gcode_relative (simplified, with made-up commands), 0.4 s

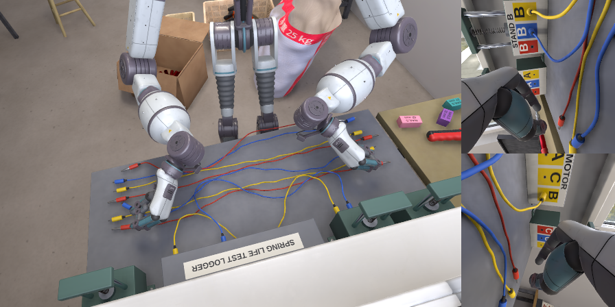R 636 -384 65, 13 -86 -49, 99 12 6, 10, tips 21 36 153, 23 80 155, 9 54 92. L 502 355 65, -7 87 -49, -99 -11 -6, 10, tips 21 -37 153, 23 -80 155, 8 -54 92. Camera 966 -82 828, -57 -1 -82, 6 100 -6

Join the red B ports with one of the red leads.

T1 G91 G1 X4.3 Y-28.3 Z-30.8 A0.1 B-0.5 C-3.0 S9.9
T2 G91 G1 X-7.0 Y22.7 Z-30.2 A-0.4 B0.0 C-0.4 S9.4
